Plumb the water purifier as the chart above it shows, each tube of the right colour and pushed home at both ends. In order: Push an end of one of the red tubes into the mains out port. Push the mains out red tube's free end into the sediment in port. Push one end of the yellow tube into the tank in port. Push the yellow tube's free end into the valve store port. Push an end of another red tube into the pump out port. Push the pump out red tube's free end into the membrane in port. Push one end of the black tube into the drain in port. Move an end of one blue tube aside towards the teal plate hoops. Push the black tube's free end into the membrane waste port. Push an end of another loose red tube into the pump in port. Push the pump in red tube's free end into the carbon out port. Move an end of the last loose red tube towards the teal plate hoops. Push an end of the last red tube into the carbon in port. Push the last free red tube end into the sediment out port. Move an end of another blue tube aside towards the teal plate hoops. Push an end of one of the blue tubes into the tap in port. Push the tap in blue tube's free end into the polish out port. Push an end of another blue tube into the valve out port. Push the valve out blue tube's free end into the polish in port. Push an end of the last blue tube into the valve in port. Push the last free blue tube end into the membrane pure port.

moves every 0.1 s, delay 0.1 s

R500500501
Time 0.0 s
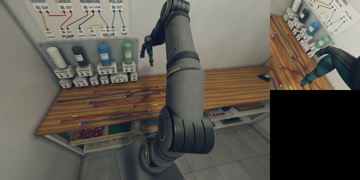C544 R517551360500600500458500591081t513490603i518589604m503590605e527546271 E476544

E510503
E535511
E565520
E584526
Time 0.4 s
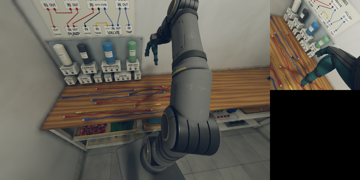C546 R527551358500600500465500594081t513490603i518589604m503590605e530546269 E480546

E583526
E559519
hold
hold
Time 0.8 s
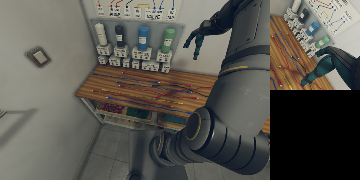C551 R566549346500600500497500600081t513490603i518589604m503590605e541544260 E498552

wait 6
Ri501500500
Ri502500500m501500500
Rm502500500
hold
hold
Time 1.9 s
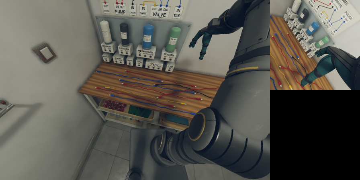C552 R569549344500600500499500600081t513490603i520589604m505590605e542543259 E500552

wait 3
R501496501e500496500
R501488501e500489500
R501480501e500481501
R500474501e501477502
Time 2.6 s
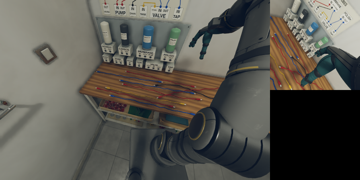C552 R569548344500600500499500600081t513490603i520589604m505590605e542544259 E500552

R500471501e501476502
R500473501e501476501
R501480500e499476498
R501489500e498483496
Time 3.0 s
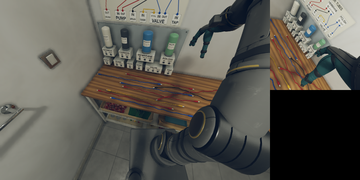C552 R568547345500600500499500600081t513490603i520589604m505590605e542545260 E500552

hold
hold
hold
hold
hold
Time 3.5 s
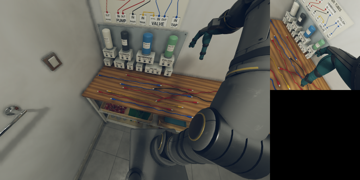C552 R569549344500600500499500600081t513490603i520589604m505590605e542543259 E500552

B500502499
B502507498
B505515495
B508524492
B510533489
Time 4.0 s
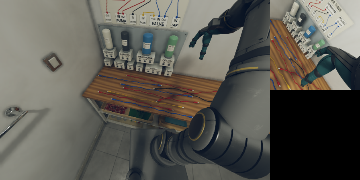C552 R568549344500600500499500600081t513490603i520589604m505590605e541544260 E500552

B513540486
B515546483
B517552481
B518558480
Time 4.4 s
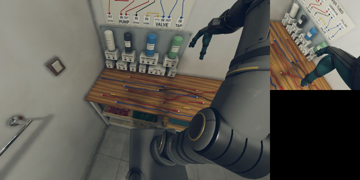C552 R569549344500600500499500600081t513490603i520589604m505590605e542544259 E500552

B520562479
B521564478
B522565477
B522566477
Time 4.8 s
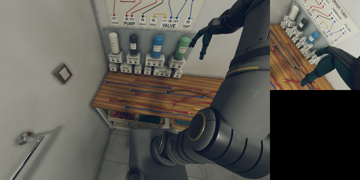C552 R569549344500600500499500600081t513490603i520589604m505590605e542543259 E500552

B521566477
B520564477
B520561478
B519558480
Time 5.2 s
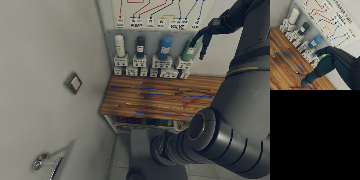C552 R569549344500600500499500600081t513490603i520589604m505590605e542543259 E500552

B517553482
B515546484
B512539486
B510532488
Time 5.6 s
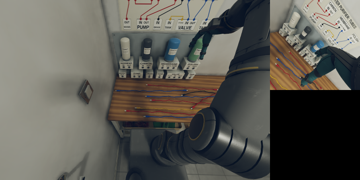C552 R569549344500600500499500600081t513490603i520589604m505590605e543543259 E500552

B508525491
B505516495
B502507498
R503500500
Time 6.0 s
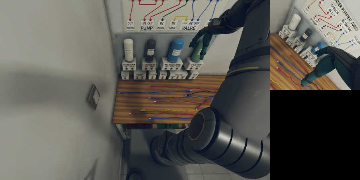C552 R569549344500600500499500600081t513490603i520589604m505590605e543543259 E500552

hold
hold
hold
hold
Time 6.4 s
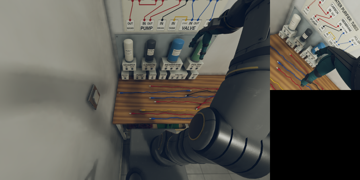C552 R569549344500600500499500600081t513490603i520589604m505590605e542543259 E500552

hold
R503506510t500504501i500493501m500496500
R505513521500500501500t500509501i500487501m500490500
R507522535501500502500t500511501i500486501m500488500
R509527543501500503500t500513500i500489500m500488500
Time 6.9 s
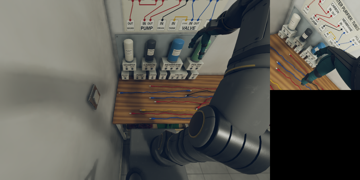C552 R569551348500600500499500600078t513493604i520582605m505586605e543543261 E500552

R511531549502501503500t500511500i500489500m500488500
R511534551502501503500t500511500i500489500m500488500
R510538550502501504500t500513500i500489500m500488500
R507543547502500504500t500512500i500495500m500488500
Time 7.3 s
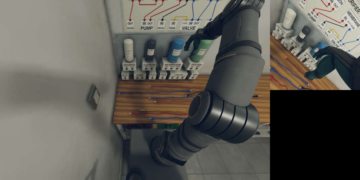C552 R573562364496600502500498600049t513507605i520567606m505570605e547544272 E500552

R504549541503501505500t500509500i500495500m500495500
R500553535503501505500t500503500m500496500
R497556528503501505500t500499500i500498500
R495558523503501505500t501509498i500494499m500493499
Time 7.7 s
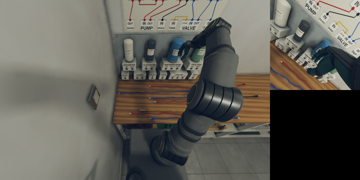C552 R574580380490599504501496600029t513519605i520560606m505561605e550547282 E500552

R493560517503501506500t500502500i500499500m500499500
R491561513503501506500
R489561509503501506500
R488562506503501506500
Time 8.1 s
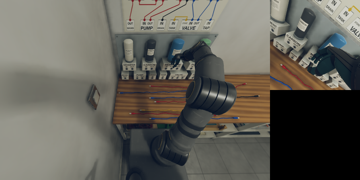C552 R571602388483598507502493600024t513522604i520558605m505558605e552549286 E500552

R487562504503501506500
R487562504503501506500
R487562504503501505500
R488561504503501506500
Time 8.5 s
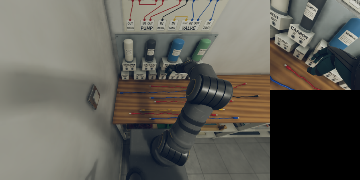C552 R566625390475596511504489599025t513521605i520558606m505559605e555552291 E500552

R488561504503501506500
R488559506503501507500
R489554512504501508500
R491546519506501510500
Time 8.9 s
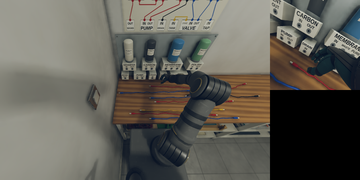C552 R561648392468593515506487599025t513521605i520558606m505559605e566560299 E500552

R494533522506501510500
R496521520505501509500
R498510513504501505500
hold
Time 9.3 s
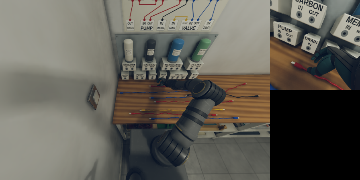C552 R557662399457588521510482598025t513521605i520558606m505559605e577574306 E500552

hold
R501499500500500500500
hold
hold
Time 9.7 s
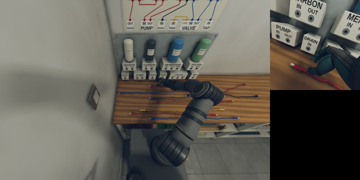C552 R557663400455586523511480597025t513521605i520558606m505559605e578576306 E500552

hold
R491506501500498500500t500501500i500499500
R483514502500497500500t500506499i500496499m500497499
R476521502500496500500t500501500i500498500m500498500
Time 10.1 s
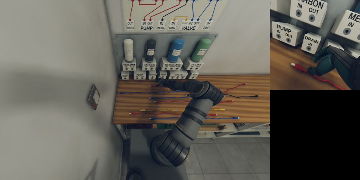C552 R555665400455586522509480598025t513521605i520558606m505559605e578577307 E500552

R477523502500496500500
R483521501
R492517501
R498510500
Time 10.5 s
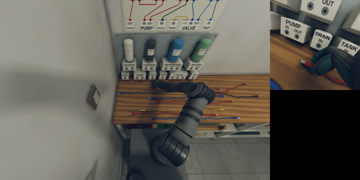C552 R548673401454586520505480598022t513522605i520556606m505557605e577582311 E500552

hold
Rt498498500
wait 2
Rt498502501i500494500m500495500
hold
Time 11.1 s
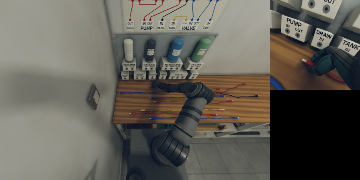C552 R548674401454586520505480598020t515524604i520556606m505557605e577584312 E500552

Ri500494500m500495500
Rt498503501i500493500m500495500
Rt498499500i500498500m500495500
Rt498503499i500497499m500498499
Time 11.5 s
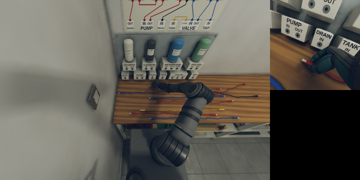C552 R548673401454586520505480598012t515527605i520550606m505551606e577584312 E500552

Rt499511496i499493497m500495497
Rt500520493i498490496m499492496
Rt500521491i498489495m499491495
Rt500521492i497489496m499490496
hold
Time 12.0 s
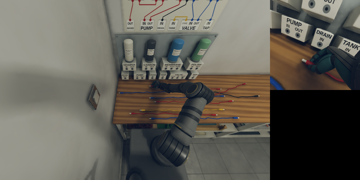C552 R548674401454586520505480598009t515528604i520549605m505550605e577584312 E500552

hold
Ri498488495
hold
R499498500
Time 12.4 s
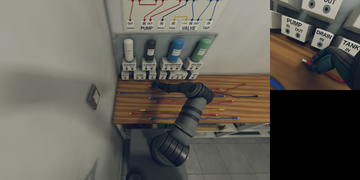C552 R548674401454586521505479598009t514528604i519549606m504550605e577584312 E500552

R496488500499501500500
R490477499499505501500
R483468496498511501500t500514495i500493497m501494496
R477466493497516501500
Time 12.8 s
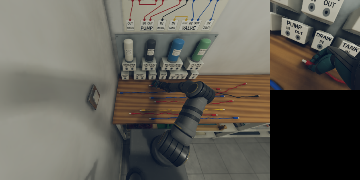C552 R546670401454586521507480598008t514528604i519548605m504550605e575580311 E500552

R474466492496519502500t501515494i499492497m500493496
R476468492496520502500
R479471493497519502500t501517493i498491497m499491496e440469487
R480475494497517502500t502520492i498490496m500490495e436477485
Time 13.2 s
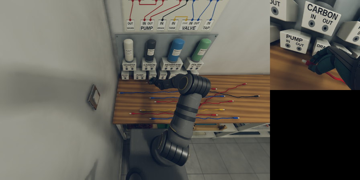C552 R537658398457586527529485594009t514528604i520548605m505551605e557564308 E500552

R481478495497516502500i498489496m500489495e431485484
R481478496498516502500e430491480
R480477496498516502500e435496477
R478477496498518502500e439501475
